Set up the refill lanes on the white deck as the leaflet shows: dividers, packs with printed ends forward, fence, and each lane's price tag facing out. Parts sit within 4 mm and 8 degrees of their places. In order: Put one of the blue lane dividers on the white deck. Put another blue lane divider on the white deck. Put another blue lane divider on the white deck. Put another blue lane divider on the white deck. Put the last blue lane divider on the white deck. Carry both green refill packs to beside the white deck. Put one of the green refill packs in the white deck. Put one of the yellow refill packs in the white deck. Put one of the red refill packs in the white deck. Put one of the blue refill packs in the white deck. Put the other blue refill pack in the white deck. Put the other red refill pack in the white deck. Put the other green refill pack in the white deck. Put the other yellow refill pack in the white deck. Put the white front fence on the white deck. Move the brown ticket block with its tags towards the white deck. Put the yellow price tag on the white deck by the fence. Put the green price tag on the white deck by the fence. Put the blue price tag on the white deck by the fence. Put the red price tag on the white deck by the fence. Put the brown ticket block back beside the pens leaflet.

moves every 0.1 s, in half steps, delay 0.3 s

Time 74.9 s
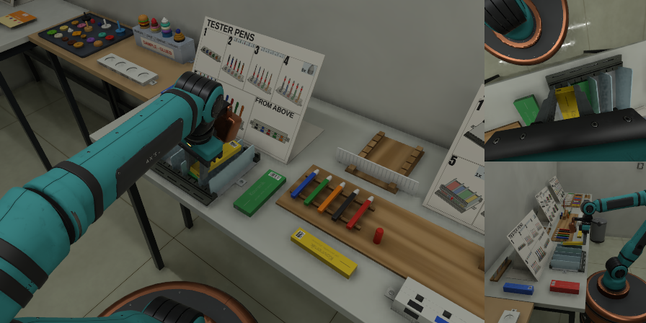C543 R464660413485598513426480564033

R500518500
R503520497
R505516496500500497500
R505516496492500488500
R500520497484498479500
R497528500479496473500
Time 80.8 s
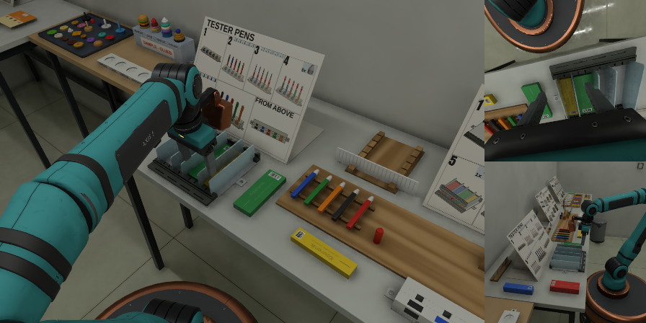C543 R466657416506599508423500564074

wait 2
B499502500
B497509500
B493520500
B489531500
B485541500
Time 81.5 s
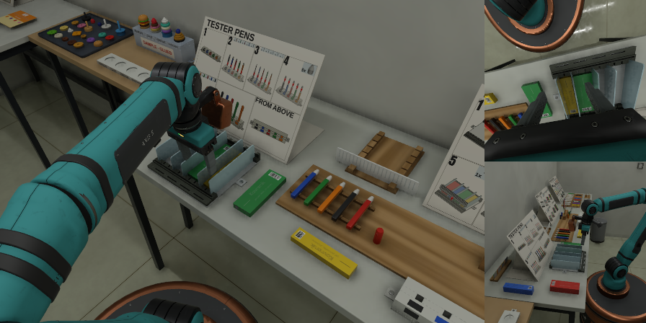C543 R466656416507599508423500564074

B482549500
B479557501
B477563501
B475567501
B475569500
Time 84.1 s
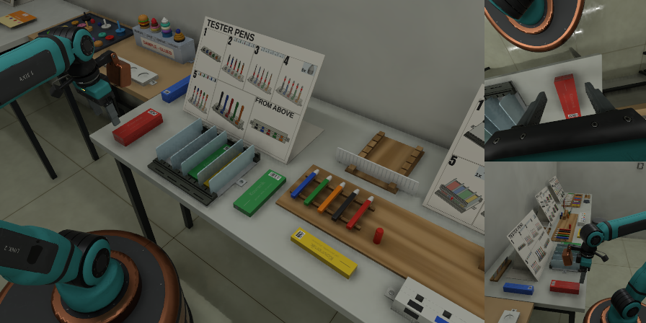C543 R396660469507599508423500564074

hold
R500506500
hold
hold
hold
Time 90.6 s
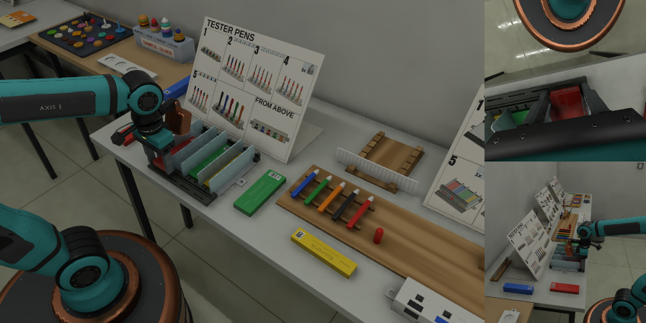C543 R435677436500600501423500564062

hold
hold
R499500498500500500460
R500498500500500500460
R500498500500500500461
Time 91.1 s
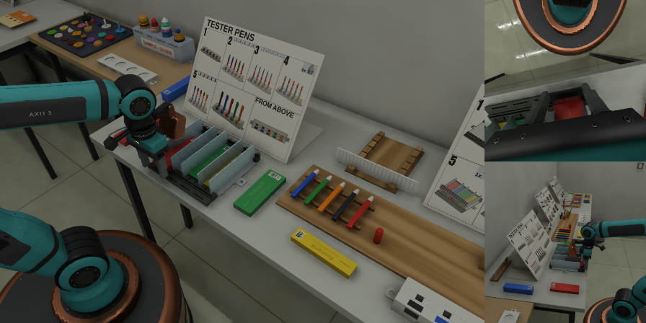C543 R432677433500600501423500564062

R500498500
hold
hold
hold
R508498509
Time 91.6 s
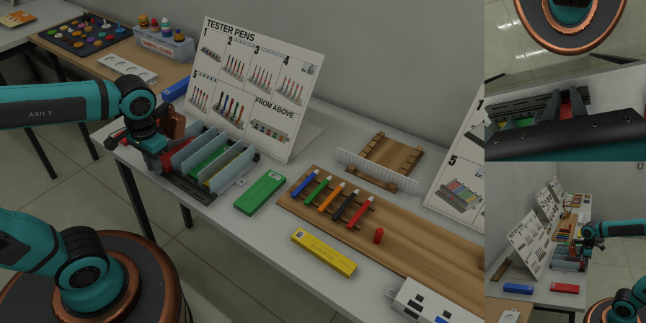C543 R432677433500600501423500564018

R515498518
R523498528
R527500532
R527500532
R526500531
R518498522
hold
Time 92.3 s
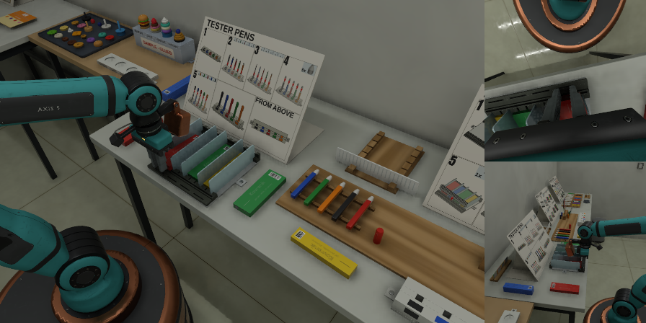C543 R436677437500600501423500564018

hold
hold
hold
R497488500502484499500
R497474500502466499500
R494458499502444499500
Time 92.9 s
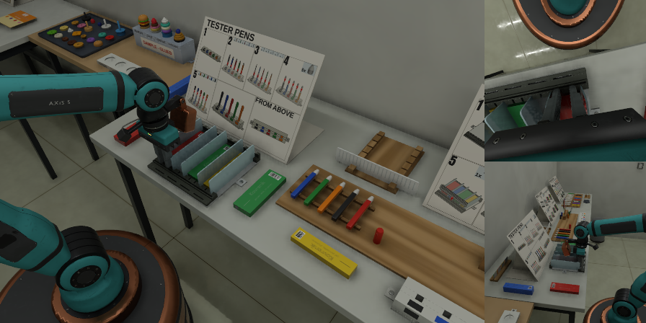C543 R439677440500600501423500564018

R494448502502428499500
R493442504503418501500
R493440508503412501500
R490442514503412501500
R490446519502410500536
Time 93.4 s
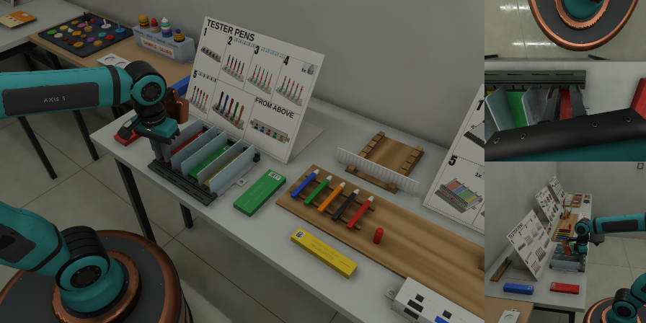C543 R438671440501600502409500541018

R487450528502410500500
R486454534504410500500
R485460543504412500500
R483468547503412503500
R483478553501412503500
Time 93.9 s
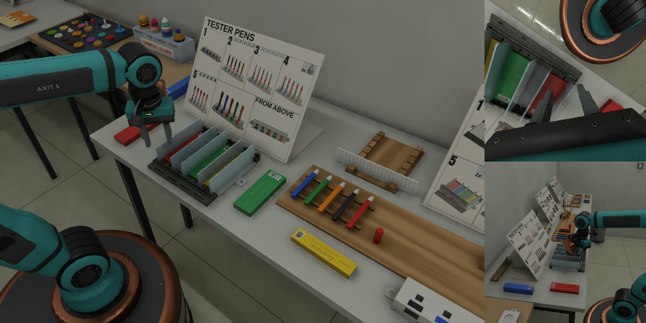C543 R436661443500600503401500483054

R482486558501410503500
R480494568501410503500
R478502580502410504500
R475512596500410506500
R472520610501412504500
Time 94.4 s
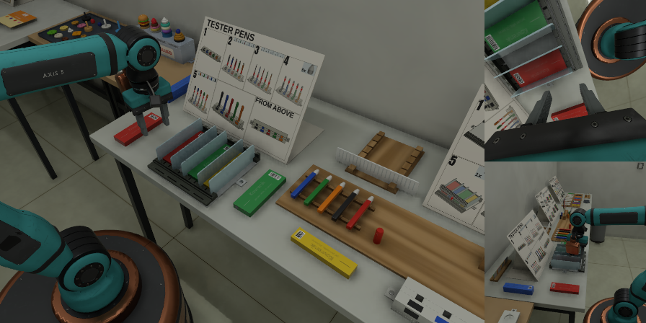C543 R433656453497600503427500432054

R469524619500412504500
R468528623502412504500
R466528625501410504500
R469528625501410504500
R473526622500410504500
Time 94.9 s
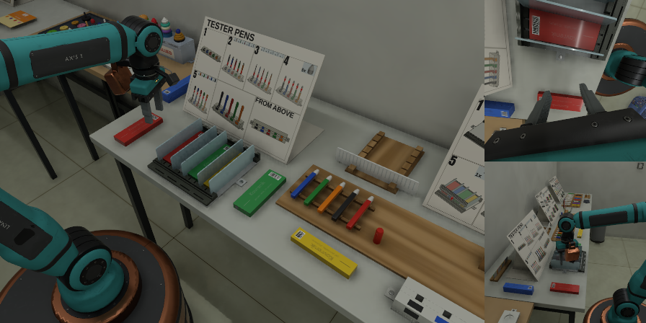C543 R429659472493600500477498403054

R479526617502410504500
R486522609501410504500
R493520605501412504500
R501518606500418504500
R511518611502428504500
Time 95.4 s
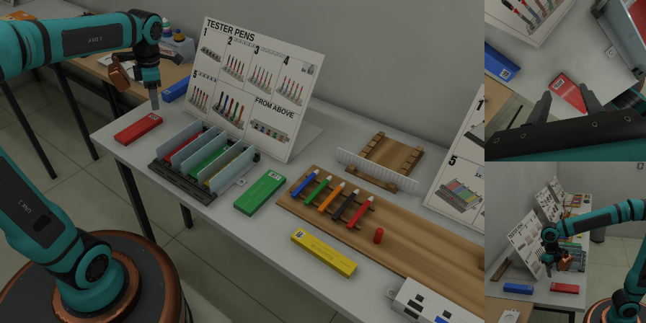C543 R424664495493600495535498406054

R527518623502448504500
R541516633501470501500
R559512639
R572510639
R585506632
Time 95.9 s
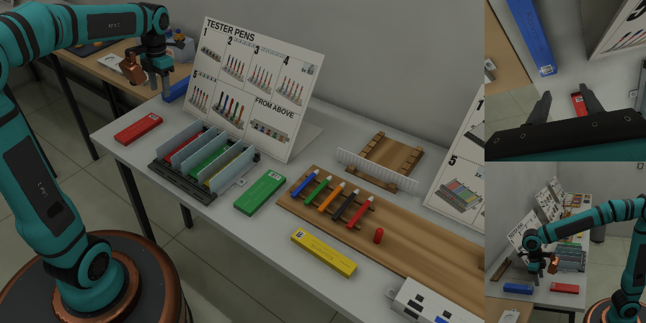C543 R425668516493599492575500434054

R592504624
R586502603
R569500580
R544500549
R523498525
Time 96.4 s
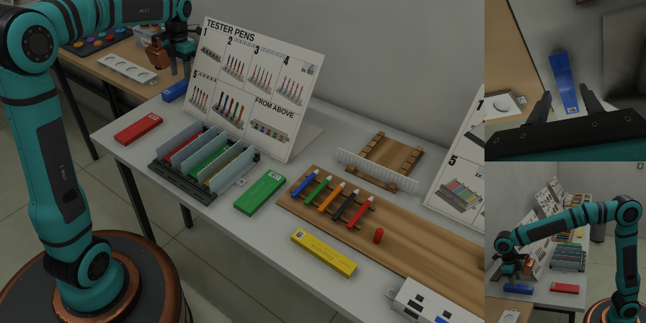C543 R440670542493599491577500436054

hold
hold
hold
hold
hold
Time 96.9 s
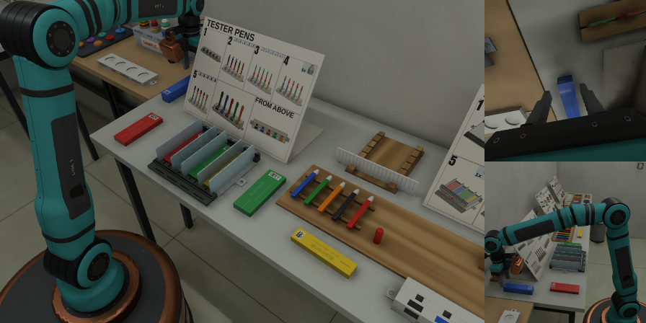C543 R447670550493599492577500436054

R500496497
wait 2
R502512496
R502528496
R502540496
R500542497
R500530497
R500516497500502500460
R500504497500502500460
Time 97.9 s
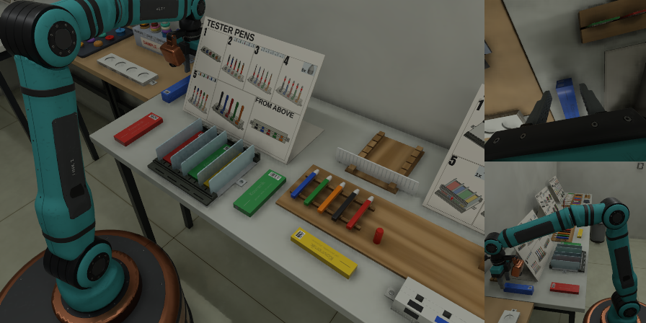C543 R448674550493599492577500436054

R499498498500502500460
R499498498500500500490
R499494498500500500490
R494474492500500500490
R486452483
R464436460503508500500
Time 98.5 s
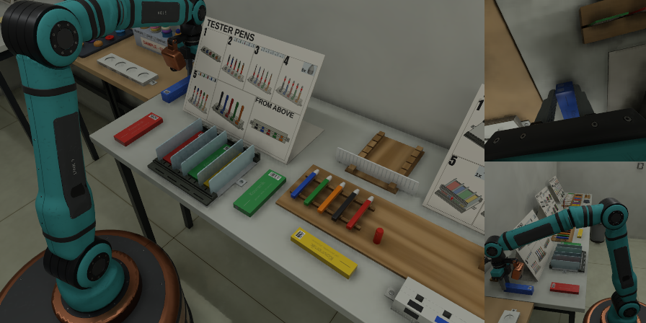C543 R448678550493599492576500435033

R440432435503516500500
R419436411503522500500
R406440396501524501500
R406444385501524501500
R415448378501526501500
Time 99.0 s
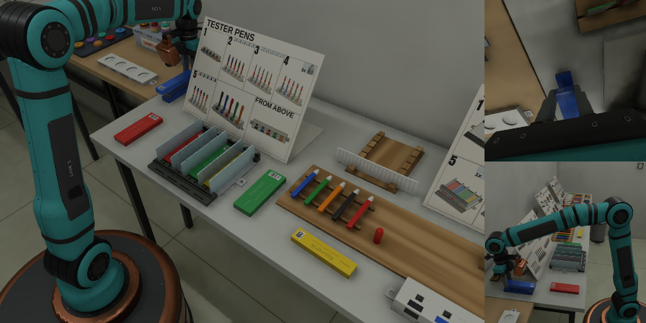C543 R444671546493599492574500433033

R435456375501534501500
R454466381503544500500
R475476393503558500500
R489484404502572497500
R502488408503582495500
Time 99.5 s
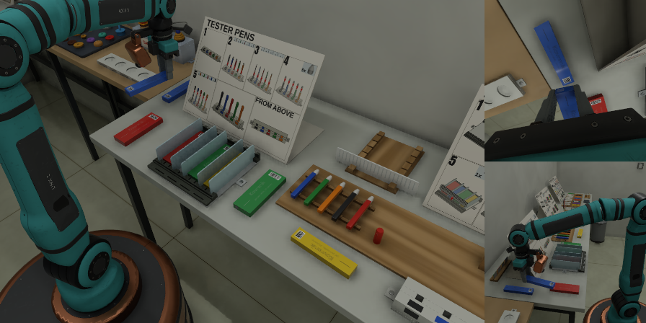C543 R427660525492600495562501422033

R510492405504586495500
R518494398506588494500
R523496395506588493500
R528496390505588492500
R529498390504588494500
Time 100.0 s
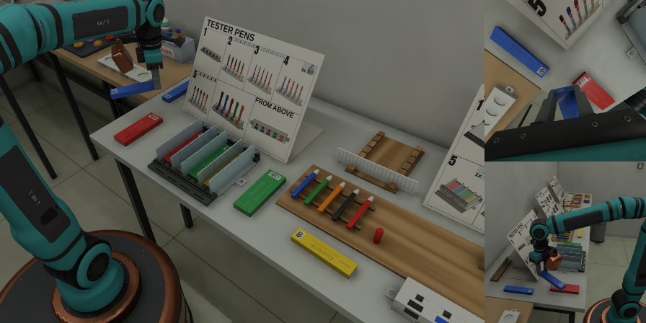C543 R425657507493600501522502402033

R530498389505588493500
R530498389505588495500
R531498388504588494500
R530498388504588494500
R531498388504588492500
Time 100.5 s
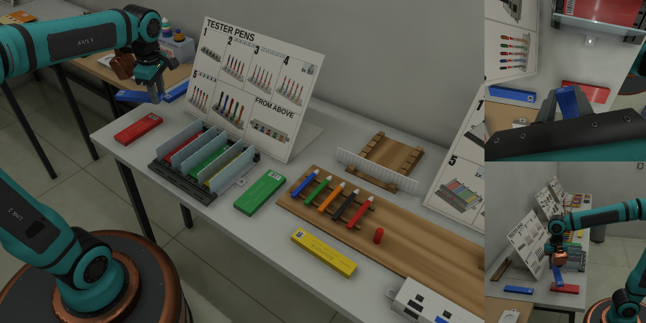C543 R430657487499600507465506407033

R530498387503588492500
R528498390504588493500
R528498394503588492500
R528498398502590492500
R526496402501592492500
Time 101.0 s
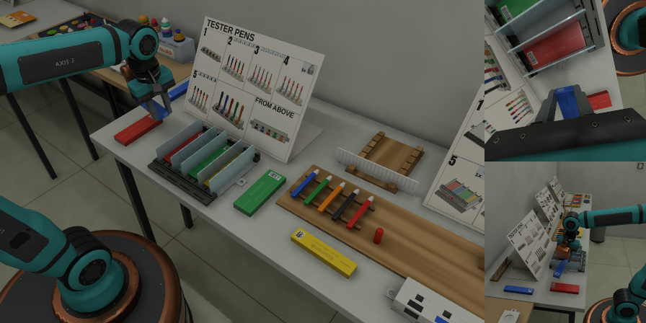C543 R436657466508599508420511441033

R525496405498592493500
R523496408497590493500
R521494415494588494500
R520494422496588494500
R517496433495584495500
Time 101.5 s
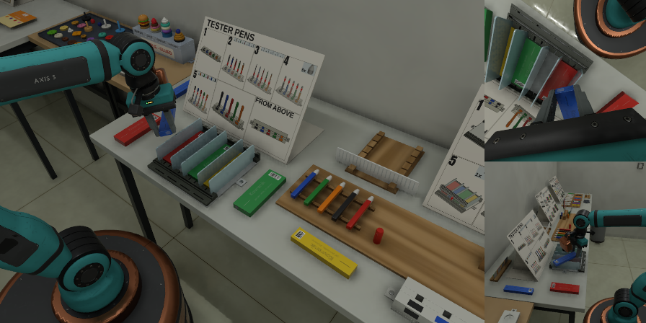C543 R441657447515599503401515496033

R514500445494576496500
R510510458494556496500
R507520468496534498500
R504520481
R502514489499506498500
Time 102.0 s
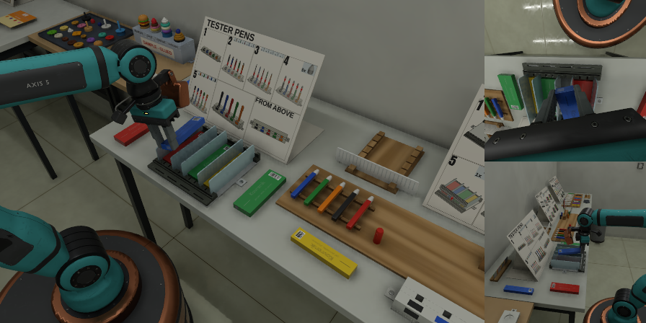C543 R445657433516598492415518549033

hold
hold
R500498500
hold
hold
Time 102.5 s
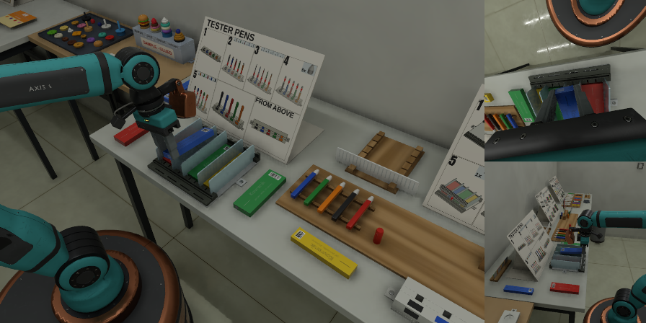C543 R446660429516598487424520561033

hold
R498500501
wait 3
R500498500
hold
hold
R500506500502500499500
R498514501
R495516504
R494514505504500502500
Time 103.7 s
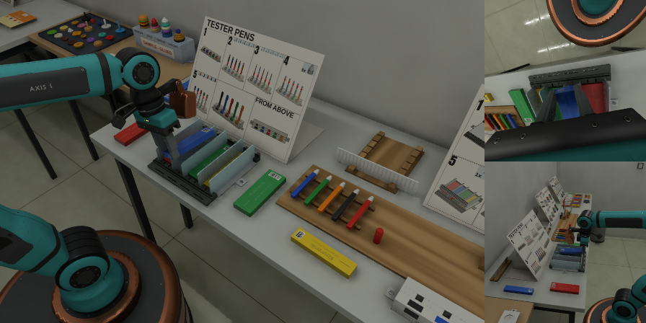C543 R446660429516598487424521561033

R494516502510500510500
R497522500519502521500
R499530498523504525500
R502538499521504526500
R502546499515502519500
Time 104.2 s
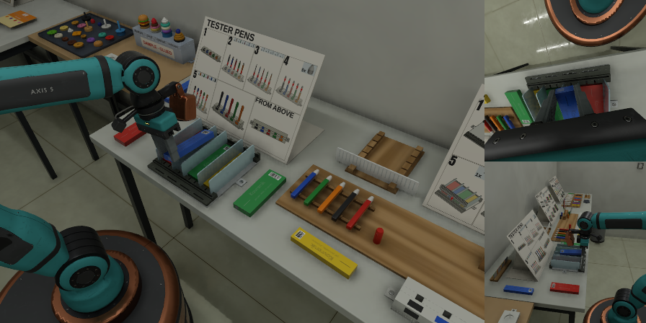C543 R446663429516598489424519562033

R500554500
R500552500
R499544498
R499528498
R499514498
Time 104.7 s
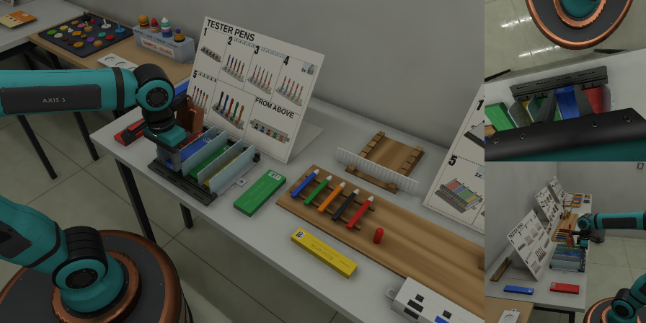C543 R446671429501600500423501564033

hold
hold
hold
R499498498500500500515
R499498498500500500509
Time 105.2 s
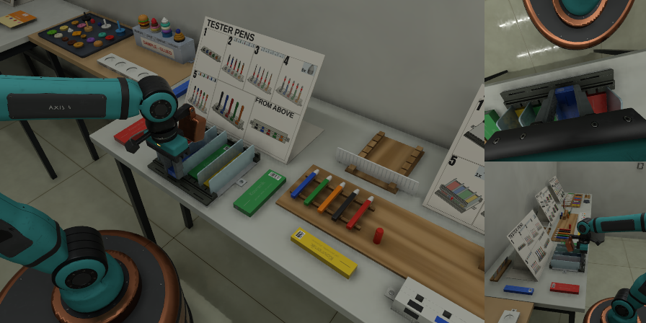C543 R446677429501600501423500564033

hold
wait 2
R490500491
R482502481
R475502474
R477502472
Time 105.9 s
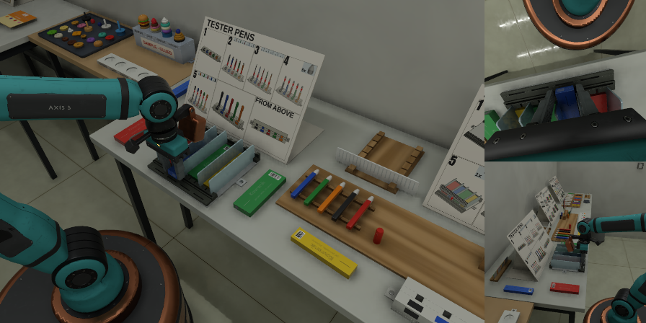C543 R446677429501600501423500564042

R483500480
hold
hold
hold
R499500498500500500460
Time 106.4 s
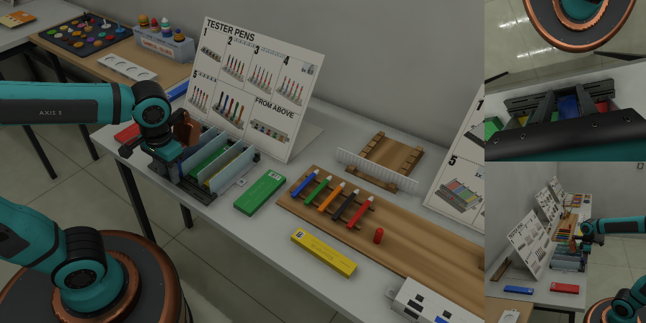C543 R442677425501600501423500564042

R499498498500500500460
R499498498500500500465
hold
R501498502
R508500509
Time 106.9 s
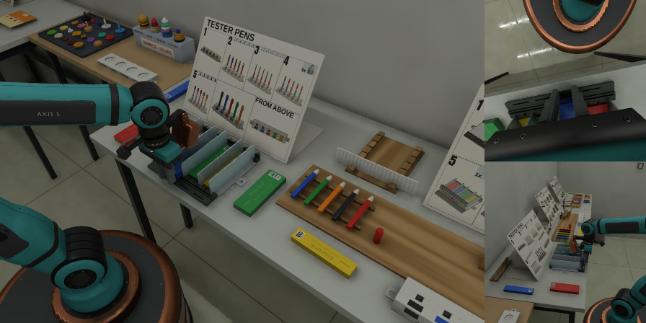C543 R442677425501600501423500564013

R515500518
R523500528
R526498531
R527498532
R524498529
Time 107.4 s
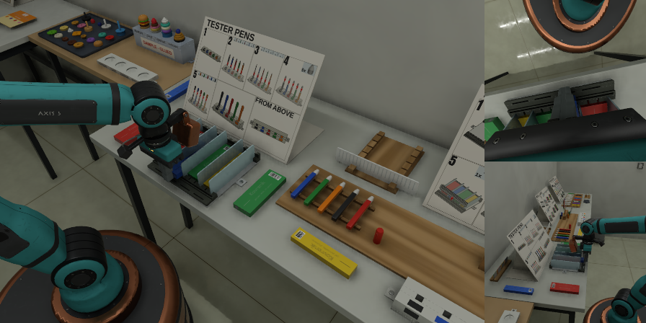C543 R443677426501600501423500564000

R518498522
hold
hold
hold
hold
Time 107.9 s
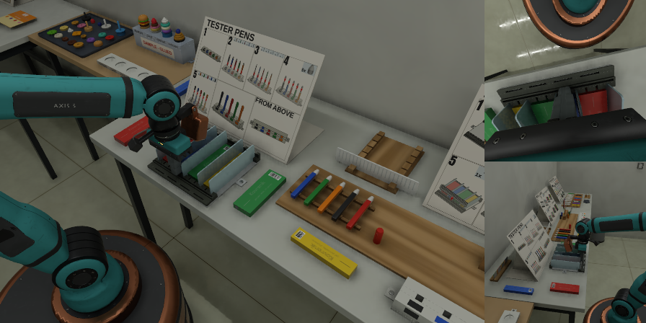C543 R447677431500600501423500564000

R496484495502486499500
R492468491502468499500
R487448487503446500500
R482436486503430500500
R479430490503420501500
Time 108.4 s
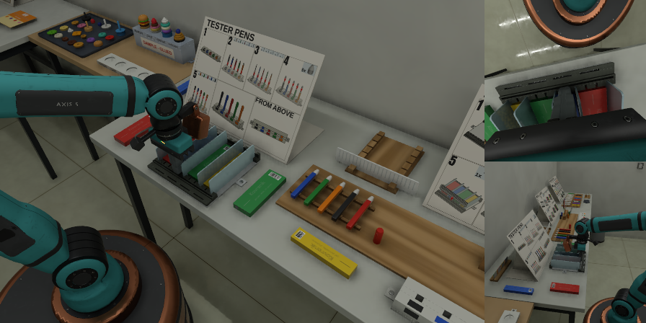C543 R448676432501600501422500562000

R477430494502414499500
R475430501502412499500
R472436510502412499540
R471440522502412500540
R469446535504412500540
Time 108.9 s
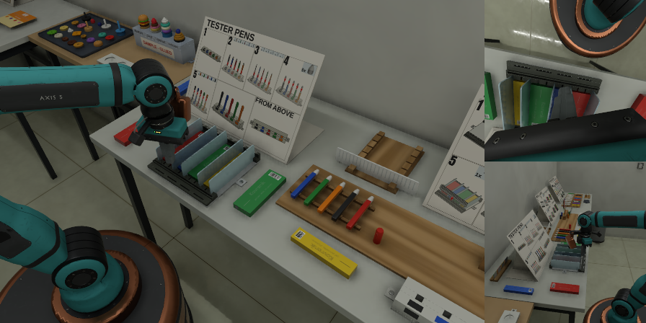C543 R445665430500600503402500520000

R470456544502412502533
R470468547502414502500
R472480554501414504500
R472486560503414504500
R470494573502412504500
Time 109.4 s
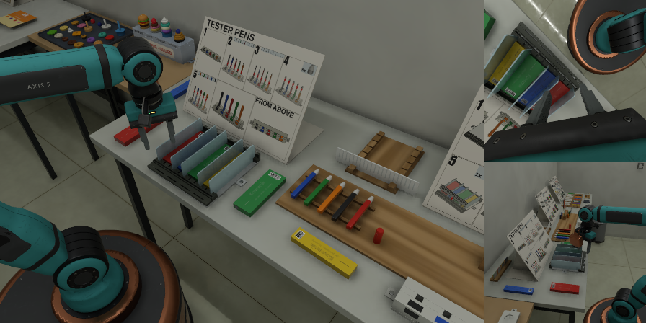C543 R439654435499600504407500463053

R466502585502412504500
R464510602501412504500
R462516615501412504500
R461520626500412504500
R458522631502412504500
